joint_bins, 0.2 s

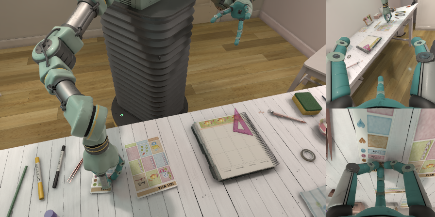R joints 31 69 -24 67 -145 101 117, 430 -665 15, 11 -9 -99, 94 32 7, 7, tips 0 -12 142, 12 10 143, -7 4 142. L joints 30 39 -25 124 -105 69 -132, 428 50 201, 16 -94 -29, -97 -20 12, 142, tips 0 82 147, 71 -41 147, -71 -41 147. Torso joints 290. Camera 721 -786 632, -41 53 -74, 79 62 1

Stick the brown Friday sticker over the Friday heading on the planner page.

130 130 127 130 128 131 127 12 128 129 128 128 128 128 128 128 128 128 128 128 128 128 128 128 255 128 128 128 128 128 128 128 128 128 128
